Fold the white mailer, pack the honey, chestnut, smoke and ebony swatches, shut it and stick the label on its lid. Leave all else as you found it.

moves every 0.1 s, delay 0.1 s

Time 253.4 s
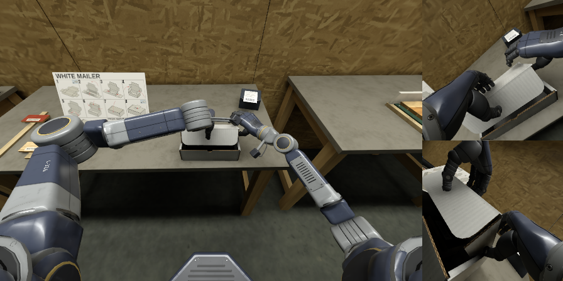C548 R526615379458573555451431554044t514518624i521577625m504577625r487578622l472580609e595611271 L498605362501599514492515401050t515482624i521415626m504419625r487419621l473418609e418562310 E500548

Rt501481499 Lt501495500i500503500m500503500r500502500l500502500
Rt501483499
Rt501485499 Lt501494500r500503500
Rt501486499 Ll500501500
R500503498t501488499
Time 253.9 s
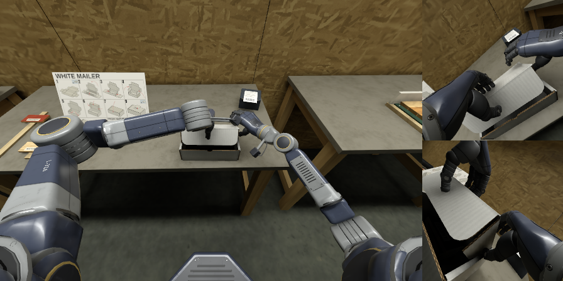C548 R525614379458572555451431554049t515513624i521577625m504577625r487578622l472580609e595611271 L498604362501599515492515401048t514481624i521418626m504420625r487422621l473420609e418562310 E500548

Rt501489500
Rt501490500
Rt501492500
Rt501492500 L500500501499500500500
Rt501493500
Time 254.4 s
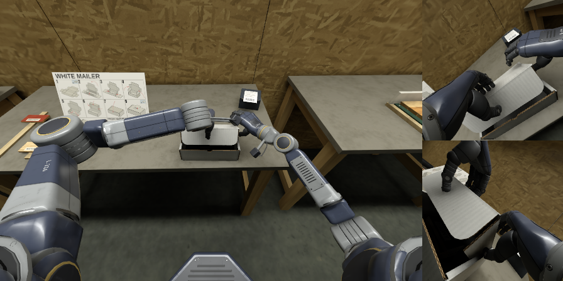C548 R526614379458572555451431554048t516515623i521577625m504577625r487578622l472580609e595611271 L498604362501599514492514401047t514481624i521418626m504420625r487423621l473420609e418562310 E500548

Rt501493500 L500502502504500500500
Rt501494500 L500504502510500499500
L500504502512500499500
Rt500494501 L499504502512500499500
Rt500495501 L499504503512499499500
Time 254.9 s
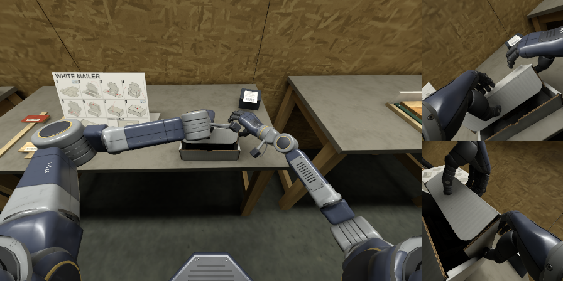C548 R526614379458573555451431554047t516515623i521577625m504577625r487578622l472580609e595611271 L498605363502596527492527404045t514480624i521418626m504422625r487423621l473420609e417564309 E500548

L500503502511500499500t501494500i500503500m500503500r500502500l500502500e498506498
Rt501495501 L500502501506500499500
Rt501495501 L499503500503500499500
L499509496506500499500
Rt501495501 L499514493510499499500
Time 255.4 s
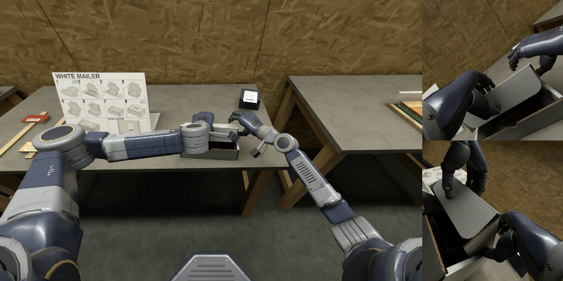C548 R526614379458573555451431554046t515516624i521577625m504577625r487578622l472580609e595611271 L498606364503592540492540409041t514478624i521420626m504423625r487424621l473422609e416567308 E500548

Rt501495501 L499516492512499499500t502494499i500502499m500505499r500501500l499501500
L500516492512500499500r500503500l499503500e500515496
L500517492511500499500i500502500e501515496
Rt501496500 L500515493509500499500r500501500e502515496
L500509496e501508498
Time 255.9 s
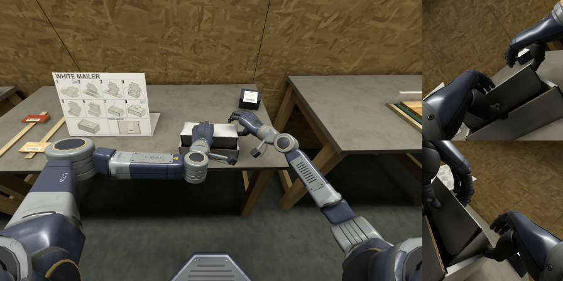C548 R526614379458573555451431554046t515516624i521577625m504577625r487578622l472580609e595611271 L498614360504581558493559419040t514477624i521422625m503422625r487425622l472425609e416575306 E500548

hold
Lt501496499i500501500
hold
L500500499500500500500
hold
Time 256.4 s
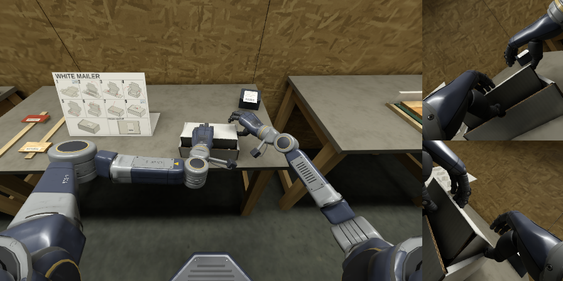C548 R526614379458573555451432554046t515516624i521577625m504577625r487578622l472580609e595611271 L498615360505580560493561421041t514478624i521421625m503422626r487424622l472425609e416577305 E500548

L500500500
Rt502496501
L500500499
hold
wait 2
R509487496498501499500 Lt501496500m501504500
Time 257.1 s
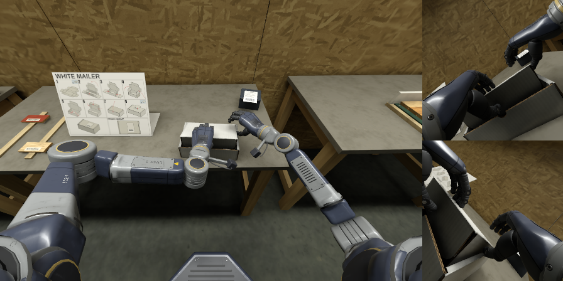C548 R526614379458573555451432554045t515517625i521577625m504577625r487578622l472580609e595611271 L498615360505580560493561421041t514478624i521421625m503422626r487424622l472425609e416577305 E500548

R519474492495503497500t501496500 L499501499499500500500t501498500i500501500m500502500r500501500
R525474487492504495500t499500500 L498502496493502500500t500501500i500499500m500499500r500499500l500499500
R526481484489506494500t499503499 L497504492486504501500t500501500i500498500m500498500r500498500l500498500
R525486484487507493500 L496505491483503502500t500501500i500497500m500498500r500497500l500496500
R524488484487507493500 L497506491482502502500t500503500i500497500m500498500r500496500l500495500e496487502
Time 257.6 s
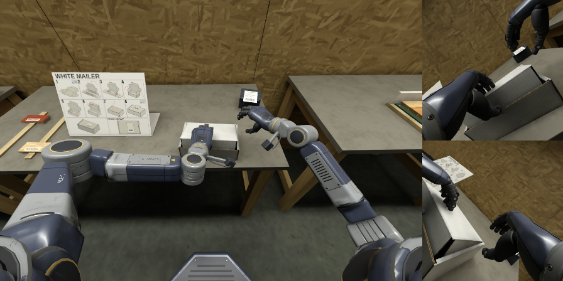C548 R536605374467582548451442565048t516514625i521577625m504577625r487578622l472580609e602605270 L498616358506586551490552415046t514481624i521419626m504419626r487423622l472424609e413575304 E500548

R524488485487506494500t499501500 L499507493482501502500t500511500i500491500m500493499r500491500l501490500e500486504
R524488485487506494500 L500508495483500502500t500511500i500491500e503491504
R524489484488506493500 L500510496484500502500i500495500m500496499e504493504
R522490485489506493500 L500511498486500502500i500502500m501499500
R513493491493504496500 L500507499492500501500i500504500m501501500l500499500
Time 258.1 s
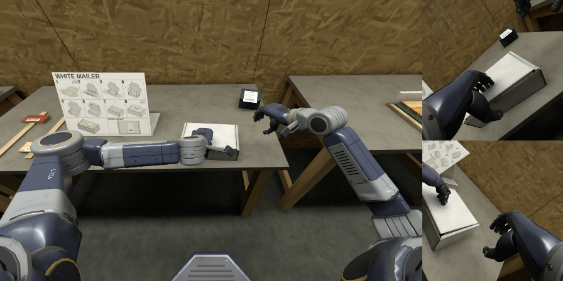C548 R551600365483594529454466582046t515516624i521577625m504577625r487578622l472580609e611594271 L497621354503598521487521403067t514491624i521409626m503410625r487414622l473413609e413570306 E500548

R503497497497501499500 L500503498497500500500t501501500
Li500504500m501503501l499499500
Lm501504501
R500500499 L500504498i500505500m501504501
Lm501505501
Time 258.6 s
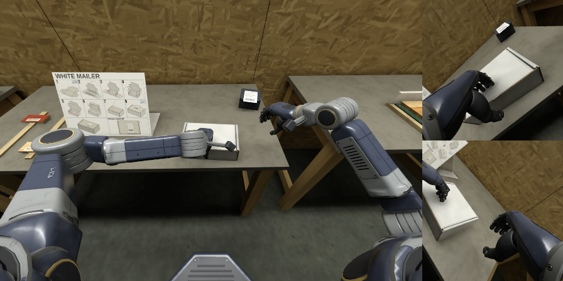C548 R555598363488597523456474586046t515517624i521577625m504577625r487578622l472580609e613590272 L497621354502599515487515402067t515493624i521412625m503409625r487414622l472412609e414569306 E500548

Li500504500
Lm502505501
L496495498498501500500m502506501
L490478500499503500500
L479468504501504499500i500499500m500503500
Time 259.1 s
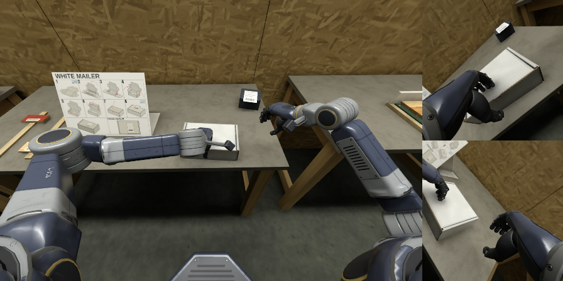C548 R555598362488596523456474586046t515517624i521577625m504577625r487578622l472580609e613590271 L496619353502599514486514402063t515493624i521416625m505414626r487414622l472412609e413568306 E500548

L467473504502506499500i500498500m499500500e463484479
L458479505503508499500m499499499e459485471
L456482506503508499500e459488466
L456483507503508499500i500499500e464491464
L457483507503508499500m500499500e468490463
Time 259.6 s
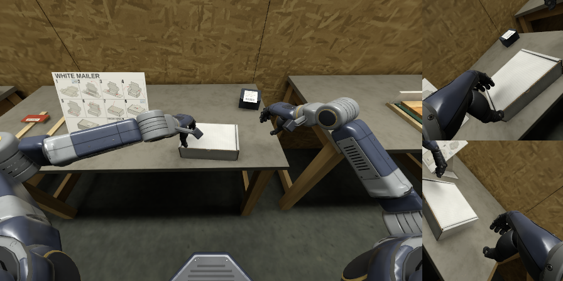C548 R555598362488596523456474586046t515517624i521577625m504577625r487578622l472580609e614590271 L476606357506598518474519405063t515493624i521414625m504414625r487414622l472412609e395560293 E500548

L457484506503508499500e471487462
L457484506504508499500e476488463
L467486505503506499500e484492473
L484493502e494496489
L497499500500501500500
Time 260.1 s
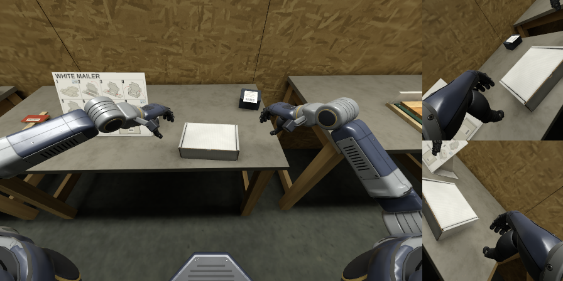C548 R555598363488596523456474586046t515517624i521577625m504577625r487578622l472580609e614590272 L456598360510597522462525411064t515493624i521414625m504414625r487414622l472412609e381555274 E500548

hold
hold
B503499500
B511497501
B522493502
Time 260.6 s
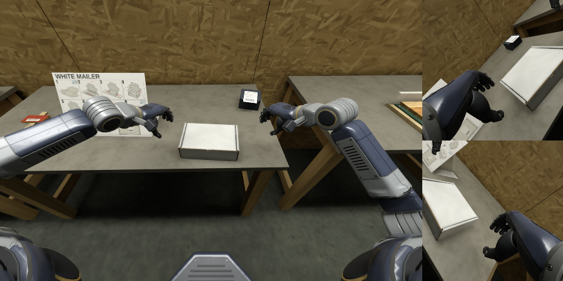C547 R555598363488596523456474586046t515517624i521577625m504577625r487578622l472580609e614590272 L456598361510597522461525411064t515493624i521414625m504414625r487414622l472412609e381555273 E500548

B533490503
B542487504
B548486505
B550485505
B549485504
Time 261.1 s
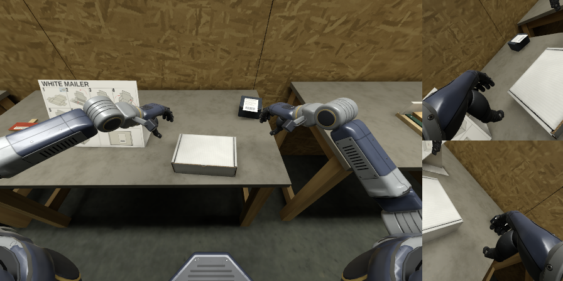C548 R555599363488597523456474586046t515517624i521577625m504577625r487578622l472580609e613590268 L455599361510597522462524411064t515493624i521414625m504414625r487414622l472412609e380555270 E500548

B546486504
B540488504
B532491503
B522494502
B510497501
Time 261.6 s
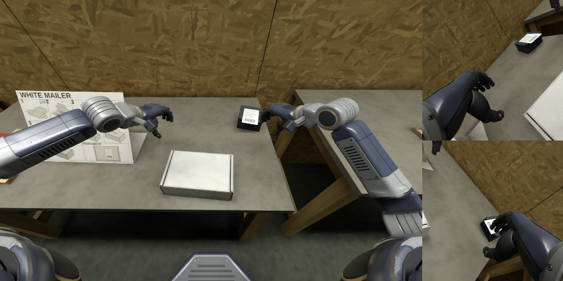C548 R555599362488597523456474586046t515517624i521577625m504577625r487578622l472580609e613590269 L455599360510597522461524411064t515493624i521414625m504414625r487414622l472412609e380554270 E500548

hold
hold
hold
hold
hold
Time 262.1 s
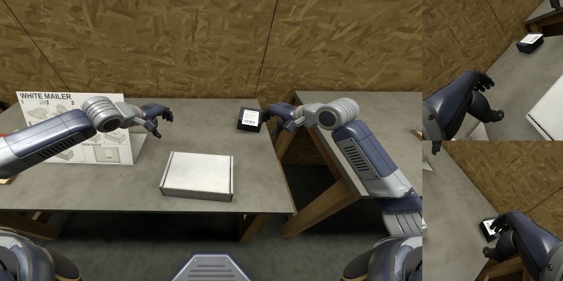C547 R555598363488596523456474586046t515517624i521577625m504577625r487578622l472580609e614590272 L456598361510597522462525411064t515493624i521414625m504414625r487414622l472412609e381554273 E500548

hold
hold
hold
L500499498
Rt500501500i500499500m500499500r500498500l500498500
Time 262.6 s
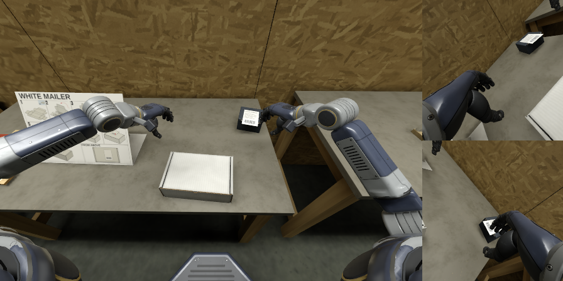C548 R555598362488596523456474586046t515517624i521577625m504577625r487578622l472580609e614590272 L456599360510597522461524411064t515493624i521414625m504414625r487414622l472412609e381554273 E500548

R497503502503505500500t500510500i500490500m500490500r500489500l500490500
R492507504507511501500t500512500i500488500m500488500r500487500l500488500
R489508505510514501500t500505500i500495500m500496500r500495500l500495500
R489508506511515501500t501509498i500496499m500498499r500496499l500496500
R489509506511516501500t500503500i500497500m500497500
